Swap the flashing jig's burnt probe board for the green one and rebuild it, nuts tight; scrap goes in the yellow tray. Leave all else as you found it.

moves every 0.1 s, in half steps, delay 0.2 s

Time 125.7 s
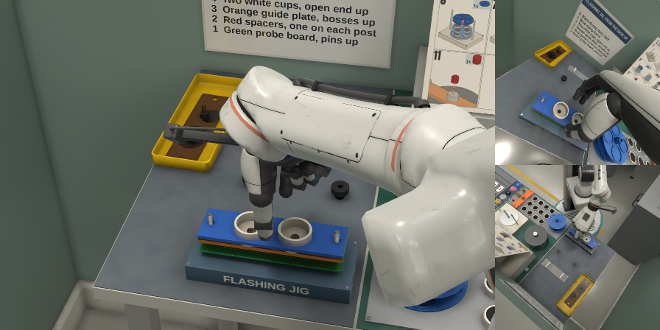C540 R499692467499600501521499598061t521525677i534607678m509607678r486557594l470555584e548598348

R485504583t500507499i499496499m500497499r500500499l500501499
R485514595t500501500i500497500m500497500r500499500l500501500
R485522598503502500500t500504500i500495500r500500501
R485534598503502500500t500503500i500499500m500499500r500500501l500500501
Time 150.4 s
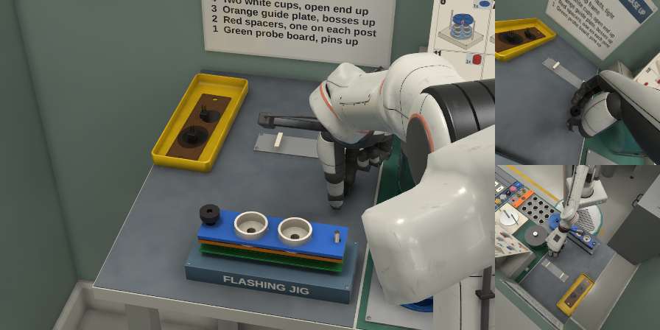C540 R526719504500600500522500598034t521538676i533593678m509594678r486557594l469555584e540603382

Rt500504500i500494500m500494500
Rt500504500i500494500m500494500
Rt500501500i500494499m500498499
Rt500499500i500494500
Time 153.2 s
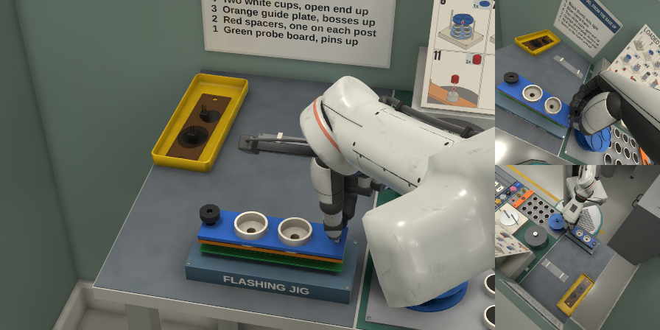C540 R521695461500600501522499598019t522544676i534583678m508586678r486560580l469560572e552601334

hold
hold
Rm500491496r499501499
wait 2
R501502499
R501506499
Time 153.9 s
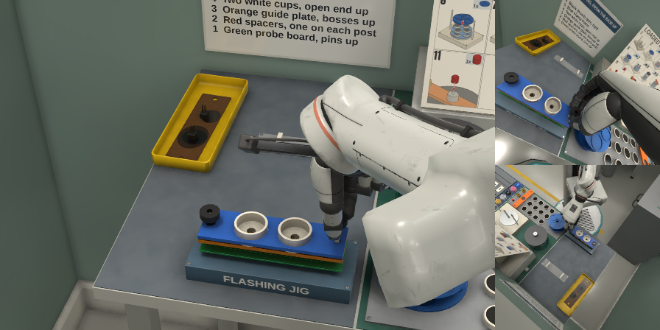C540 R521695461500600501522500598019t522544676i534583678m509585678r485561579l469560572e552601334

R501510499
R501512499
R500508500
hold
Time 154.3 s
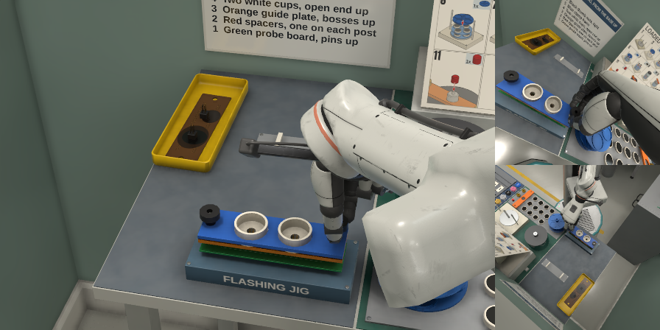C540 R521697461500600500522500598019t522544676i534583678m509585678r485561579l469560572e552601334

hold
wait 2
R501504499
R501510499
R500508500
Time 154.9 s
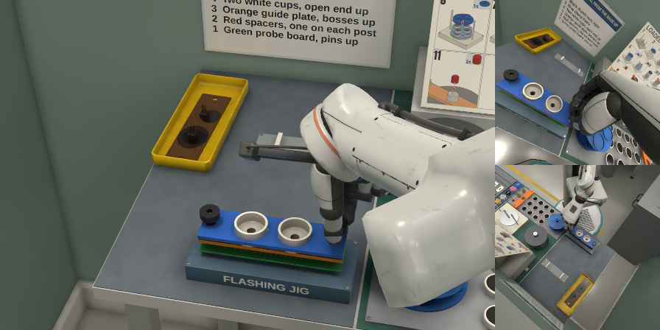C540 R521698461500600501522499598019t522544676i534583678m509585678r485561579l469560572e551601335

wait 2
Rt500507498i499497499m500496498
R500500500500498500500t500499500i500499500m500499500
Ri500501500m500501500
R500500500500500500500t500499500i500502500m500502500
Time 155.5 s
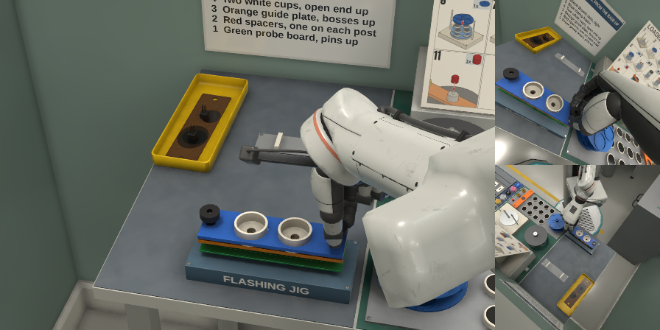C540 R521699461500600501522499598020t521543676i534583678m509586678r485561579l469560572e551600335

Rt500499500i500502500m500502500
Rt500498500i500503500m500503500
Rt500493500i500510500m500507500r500498505l501498505
Rt500494500l500498504
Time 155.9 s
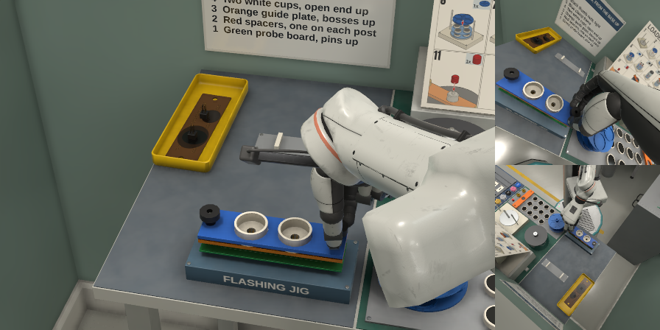C540 R521699461500600501521500598025t521541677i534585678m509588678r485561579l469560572e551600335

Rt500498500r501496506l501497508
Rt500502500r500499507l500499505
Rr500499506l500501504
Rr500501505l501500502
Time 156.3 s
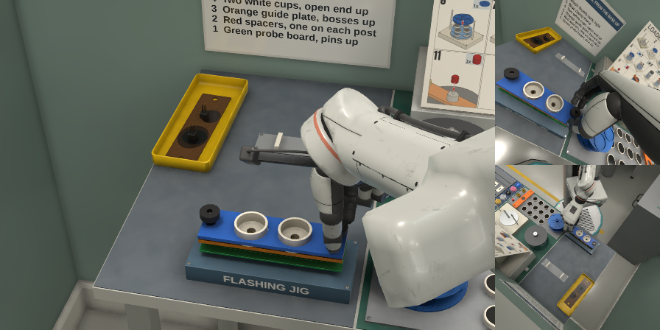C540 R521699461500600501521500598037t521537677i534595678m509595678r486557587l469556580e551600335

Rr500500503l501500502
Rr500500503
Rl500499502
hold
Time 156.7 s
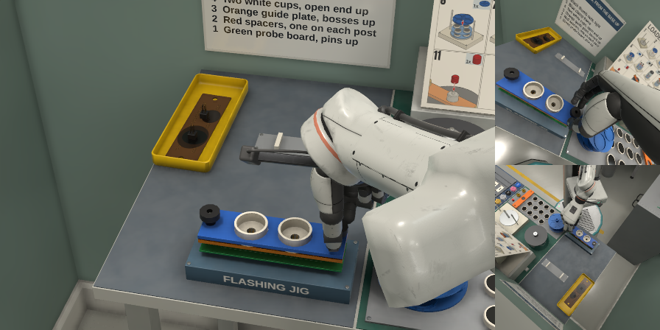C540 R521699461500600501521500598036t521538677i534595678m509595678r486557593l469557583e551600335

R501500504
R503502508l501499501
R493504518
R475502534
R479500550
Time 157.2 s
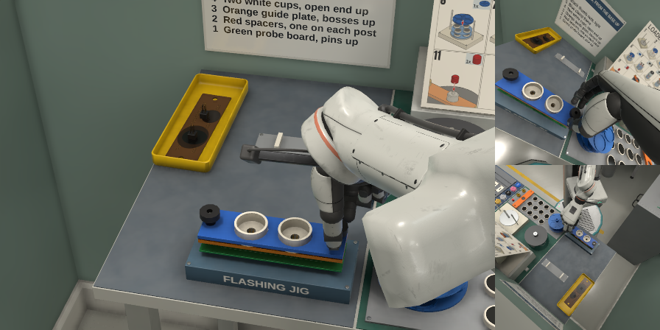C540 R521699462500600500521500598037t521537677i534595678m509595678r486557594l470555584e550600337

R506500557t501506499
R535500541t500508499
R558498513t497508499
R555498479t493503499
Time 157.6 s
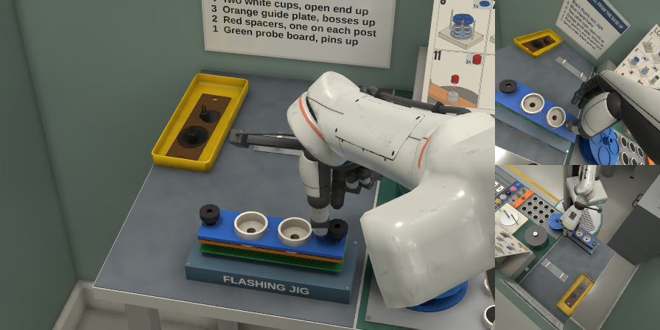C540 R521699473500600500521500598036t527538677i534595678m509595678r486557594l470555585e547599347

R531500449t493498500
R497502443t495494501
R463502455t498491502
R448502485t502490502
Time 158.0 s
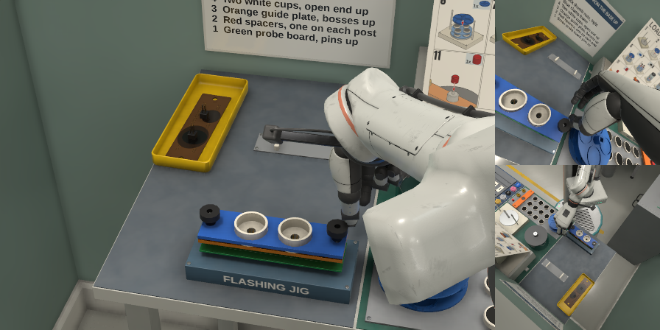C540 R528699466500600501521499598028t517546675i534595678m509595678r486557594l470555585e549600338

R446502520t508492502
R468502547t510499501
R501500558t509506500
R534498542t505510499
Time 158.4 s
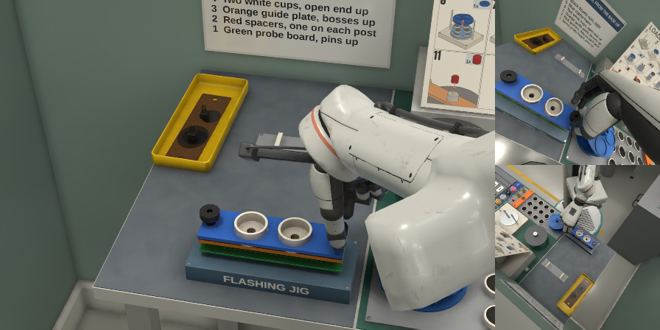C540 R519700466500600501521499598046t517528678i534595678m509595678r486557594l470555585e549599343

R557498514t500511498
R554498480t494507498
R534502449t491500500
R500504441t492494501
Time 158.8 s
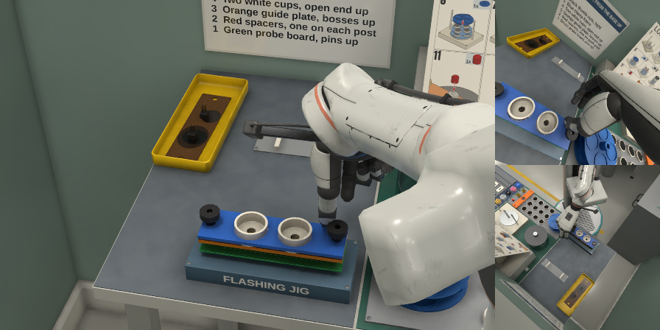C540 R526699473500600500522500598031t530543676i534595678m509595678r486557594l470555585e547599344

R463504452t496489503
R446502483t500487503
R443502520t508490502
R468502547t510498501
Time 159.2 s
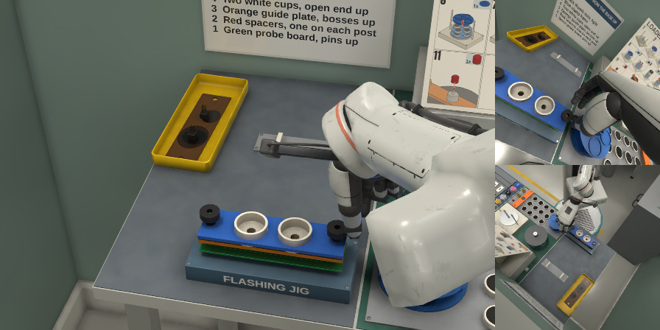C540 R524699463500600501521499598034t512539676i534595678m509595678r486557594l470555585e550600337

R501500558t509505500
R534498542t504509499
R557498514t500510499
R555498479t494508499
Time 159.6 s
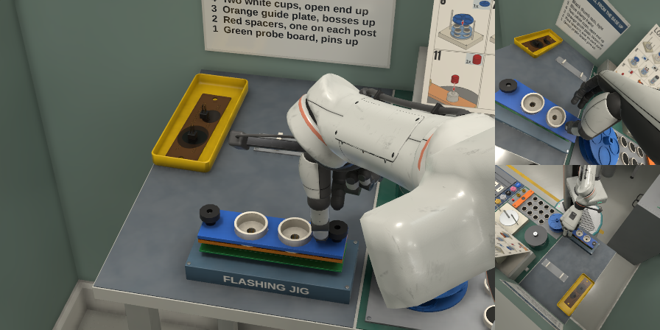C540 R520700472500600500521500598044t526530678i534595678m509595678r486557594l470555585e547599347

R535502448t491501500
R500504441t491494501
R465504451t495489502
R446504483t500487502
